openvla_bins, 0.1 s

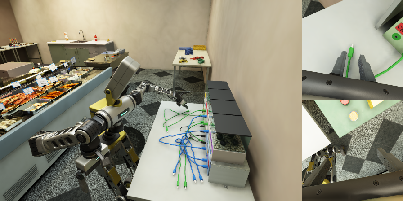R -203 289 656, 2 89 45, -50 40 -77, 110. L 346 61 1731, 61 52 60, 45 39 -80, 29. Base. Camera 911, -2 -89 -45

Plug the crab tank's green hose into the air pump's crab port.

128 128 128 128 128 128 255 133 134 135 128 129 128 68 128 128 128
